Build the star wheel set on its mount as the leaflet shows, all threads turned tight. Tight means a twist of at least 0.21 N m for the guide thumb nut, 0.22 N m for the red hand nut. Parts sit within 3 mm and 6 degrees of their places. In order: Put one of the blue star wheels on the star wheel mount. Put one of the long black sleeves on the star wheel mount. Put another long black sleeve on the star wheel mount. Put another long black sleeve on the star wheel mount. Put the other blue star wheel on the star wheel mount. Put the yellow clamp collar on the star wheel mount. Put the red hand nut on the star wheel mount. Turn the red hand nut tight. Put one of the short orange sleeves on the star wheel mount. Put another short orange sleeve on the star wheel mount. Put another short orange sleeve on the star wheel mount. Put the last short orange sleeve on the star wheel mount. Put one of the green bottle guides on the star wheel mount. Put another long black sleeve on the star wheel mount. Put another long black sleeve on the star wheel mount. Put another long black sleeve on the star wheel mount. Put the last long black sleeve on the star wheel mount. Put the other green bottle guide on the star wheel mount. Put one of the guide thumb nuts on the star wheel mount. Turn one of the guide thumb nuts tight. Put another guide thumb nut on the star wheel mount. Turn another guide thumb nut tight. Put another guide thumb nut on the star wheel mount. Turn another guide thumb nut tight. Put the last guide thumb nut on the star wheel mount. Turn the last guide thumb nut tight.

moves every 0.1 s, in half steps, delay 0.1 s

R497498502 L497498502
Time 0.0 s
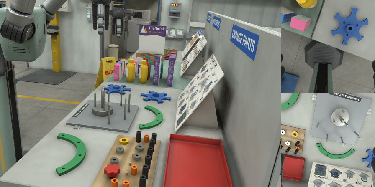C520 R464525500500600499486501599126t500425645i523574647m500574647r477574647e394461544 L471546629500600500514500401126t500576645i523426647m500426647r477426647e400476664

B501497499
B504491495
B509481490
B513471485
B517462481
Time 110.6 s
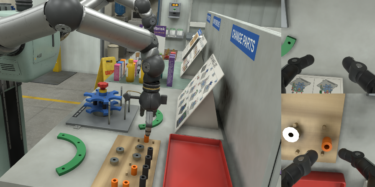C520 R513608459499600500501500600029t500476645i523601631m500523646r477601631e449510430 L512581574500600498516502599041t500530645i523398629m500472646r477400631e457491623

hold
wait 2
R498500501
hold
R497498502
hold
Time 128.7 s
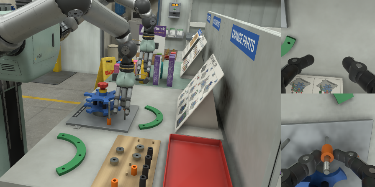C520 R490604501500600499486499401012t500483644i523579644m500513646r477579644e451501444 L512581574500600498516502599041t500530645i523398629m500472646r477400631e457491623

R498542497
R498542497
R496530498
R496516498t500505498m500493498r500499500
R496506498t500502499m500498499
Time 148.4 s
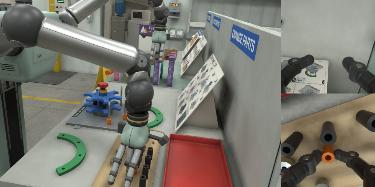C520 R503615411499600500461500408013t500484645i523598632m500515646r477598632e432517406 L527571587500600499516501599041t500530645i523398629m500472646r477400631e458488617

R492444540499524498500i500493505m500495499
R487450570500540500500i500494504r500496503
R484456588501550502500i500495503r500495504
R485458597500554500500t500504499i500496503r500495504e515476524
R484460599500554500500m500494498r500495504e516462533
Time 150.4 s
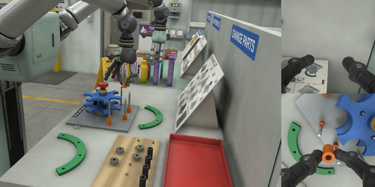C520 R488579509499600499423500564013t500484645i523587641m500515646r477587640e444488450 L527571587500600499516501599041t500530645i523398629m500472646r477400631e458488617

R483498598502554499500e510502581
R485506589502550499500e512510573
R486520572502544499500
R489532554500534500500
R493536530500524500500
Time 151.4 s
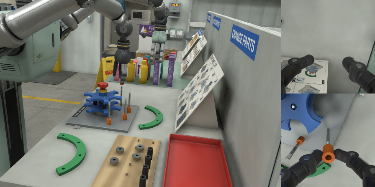C520 R483587539499600499475500597013t500484645i523587641m500515646r477587640e451495474 L527571587500600499516501599041t500530645i523398629m500472646r477400631e458488617

hold
hold
R498498497
R499498494
hold
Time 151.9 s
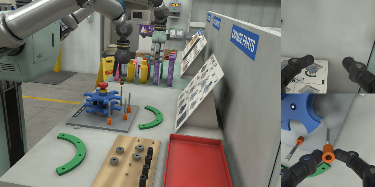C520 R483587539499600500475500597013t500484645i523587641m500515646r477587640e451495474 L527571587500600498516502599041t500530645i523398629m500472646r477400631e458488617

hold
hold
R498504497503502501500
R498508497506502501500
R498508497506500501500
R499506498
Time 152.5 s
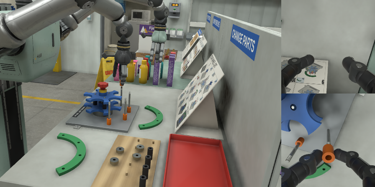C520 R483589538498600501475498597013t500484645i523587641m500515646r477587640e452496471 L527571587500600498516502599041t500530645i523398629m500472646r477400631e458488617

R497506499
R497506499
R496508498
R496508498
hold
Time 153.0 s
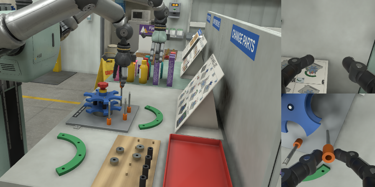C520 R483591538498600503475497597013t500484645i523587641m500515646r477587640e453498471 L527571587500600498516502599041t500530645i523398629m500472646r477400631e458488617

hold
hold
R499508498t500506498i500499501m500490496r500498501
R499520498i500497501m500489496r500495503
R499532498t500507498i500497502r500495503
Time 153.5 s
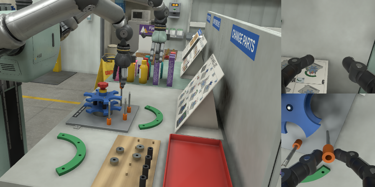C520 R483592538498600503475497597013t500485645i523587641m500515646r477586640e453499471 L527571587500600498516502599041t500530645i523398629m500472646r477400631e458488617

R496538498i500497501r500495503
R496542498i500496502m500489496r500496502
R496544498t500506498r500496502e510522508
R499544498500500500500t500505498i500496502m500490496
R499542498m500491497
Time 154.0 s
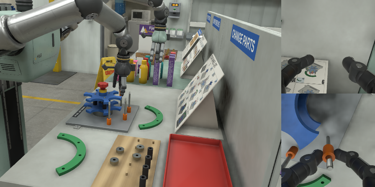C520 R483603538498600502475497597012t500485645i523582644m500515646r477579644e456504472 L527571587500600498516502599041t500530645i523398629m500472646r477400631e458488617

R496540498r500500499
R496540498t500504498r500501499
R496530498i500501499m500492497r500502499
R499516498t500503499m500494498
R499506498t500501500i500501500m500498500r500499500
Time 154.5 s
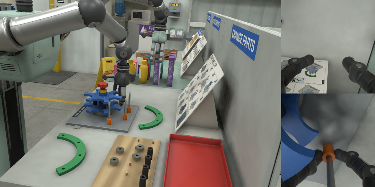C520 R483614538498600502475497597012t500485644i523579645m500515646r477579644e458511473 L527571587500600498516502599041t500530645i523398629m500472646r477400631e458488617

Rt500500501i500500501m500501500r500498501
Rt500499500i500499501
Rm500501500
Rt500499500
Rt500496500i500501499m500503500r500501499
Rt500494500i500509495m500505500r500509495
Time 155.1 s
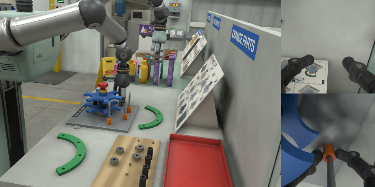C520 R483615538498600502475497597016t500483645i523579645m500517647r477578645e459511473 L527571587500600498516502599041t500530645i523398629m500472646r477400631e458488617

R496498498i500513492r500514492
Ri500514492m500502500r500518489
Ri500513491r500514491
Ri500511492r500508495
Ri500505496r500505496
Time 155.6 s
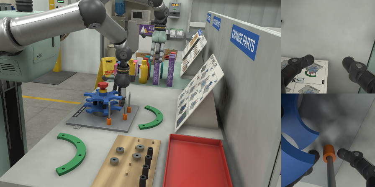C520 R483615538498600502475497597026t500478645i523597634m500521647r477597633e459511473 L527571587500600498516502599041t500530645i523398629m500472646r477400631e458488617

Rr500504497
Ri500504496
R497494499r500502498
R497470499i500503497
R497442499
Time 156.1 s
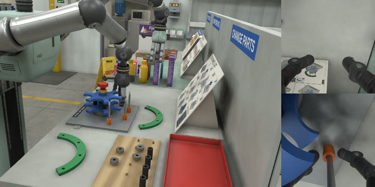C520 R483614538498600502475497597026t500478645i523599632m500521647r477601630e458511473 L527571587500600498516502599041t500530645i523398629m500472646r477400631e458488617

R498424497r500504497
R498416497r500504496e478450499
R497422499i500504496r500503497
R497434499
R497460499
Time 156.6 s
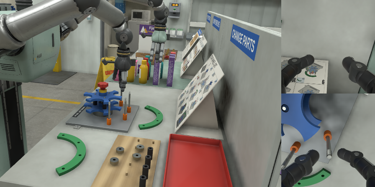C520 R483594538498600503475497597026t500478645i523600632m500521647r477602629e454500471 L527571587500600498516502599041t500530645i523398629m500472646r477400631e458488617

hold
hold
R498500497
Rt500499500i500502498
Rt500492503i500499501m500507502r500496503
Rt500475506i500493506m500521504r500487510
